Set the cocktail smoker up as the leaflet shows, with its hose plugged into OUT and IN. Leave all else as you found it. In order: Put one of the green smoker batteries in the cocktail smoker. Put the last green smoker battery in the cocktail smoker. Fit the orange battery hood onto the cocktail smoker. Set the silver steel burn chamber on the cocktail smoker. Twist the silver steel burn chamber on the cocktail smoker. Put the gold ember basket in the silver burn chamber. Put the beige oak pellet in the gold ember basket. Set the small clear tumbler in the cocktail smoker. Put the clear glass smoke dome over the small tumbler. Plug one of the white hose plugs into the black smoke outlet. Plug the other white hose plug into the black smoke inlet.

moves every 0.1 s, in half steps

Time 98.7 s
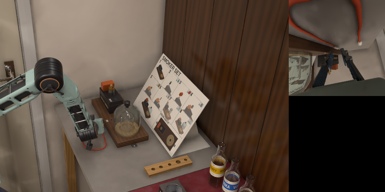C534 R455801642502550587401515494032e427686556

Re498502501
hold
hold
hold
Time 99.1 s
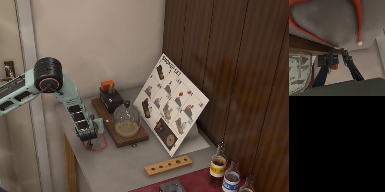C534 R454801642502550587401514494032e427685556

R502508508501498504494
R504516515502496506500
R503524524
R502526529
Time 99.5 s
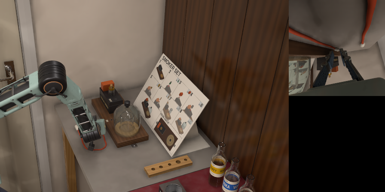C534 R455804646499549587401512492026e429689558

R500522523
R499514513500500500482
hold
R503508503
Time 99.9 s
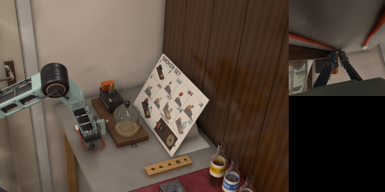C534 R455806649498548588401512492015e431692560

hold
hold
R502506501498502499494
R504504501
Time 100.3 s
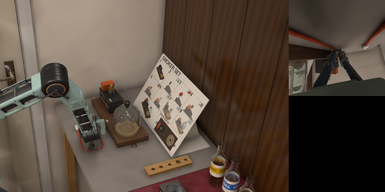C534 R455806649499549587401512492014e431692560

R504486501
R502466499496498501500
R496446501485482504500
R494438502469466507500
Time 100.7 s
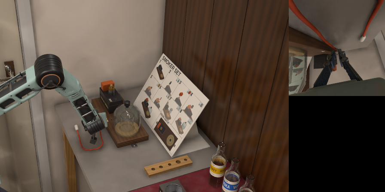C534 R455798649491555583402509483014e427685562

R492436502460460505500
R487438499460460499500
R484444496465458485500
R480452495472458473500
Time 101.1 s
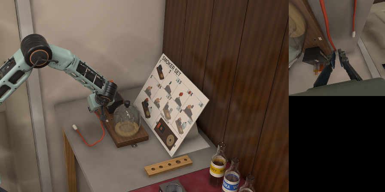C534 R453786649473574562411505455014e414674576

R476456496474458468500
R474456495474458466500
R474458495474458466500
R472458495476458465500
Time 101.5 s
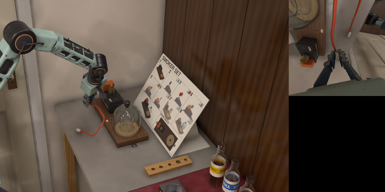C534 R446776648480592534435514425014e400665582

R469458494476458467500
R469456494474458468500
R465450493474458468500
R462448492474460468500
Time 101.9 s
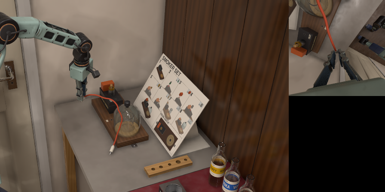C534 R439766647496599512466510407014e385658584

R470456490474458468500
R480468489476458467500
R491484490486454464500
R498492492498450463500
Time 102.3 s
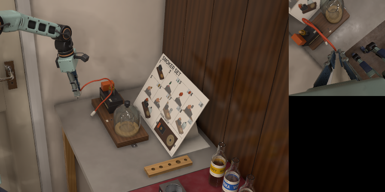C534 R435760645520598502501502400014e373653582

R499498498505448465500
R502498499506450469500
R502500499506452469500
R502502499506454469500
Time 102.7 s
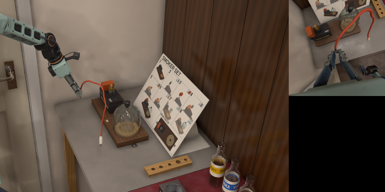C534 R435760645538591516534502406014e365649573

R504512505505468480500
R508526512502484491500
R513546525
R517558539
